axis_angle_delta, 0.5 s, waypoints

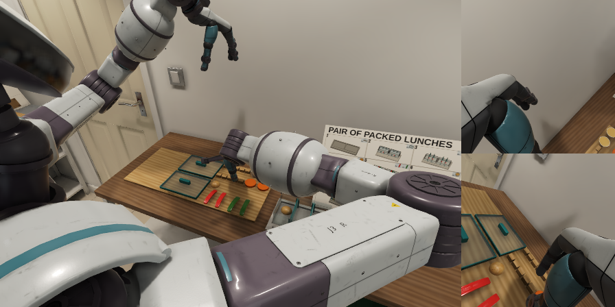R 632 127 120, 14 7 -99, 69 71 15, 21, tips 21 29 153, 22 87 155, 8 55 93. L 720 240 488, 0 0 -100, -100 0 0, 119, tips 22 14 152, 30 -130 154, 6 -130 154. Base. Camera 88 -388 716, 59 57 -57, 66 -75 -6

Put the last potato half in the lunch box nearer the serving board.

right position: -1.4 8.8 -3.8; rotation: -0.31 0.44 0.84 15.9; gripper: 2.1; thumb: 0.0 0.0 0.0; index: 0.0 0.0 0.0; middle: -0.1 0.0 0.0
left position: 0.0 0.0 0.0; rotation: -0.91 -0.36 -0.18 0.1
base: 0.0 0.0 0.0
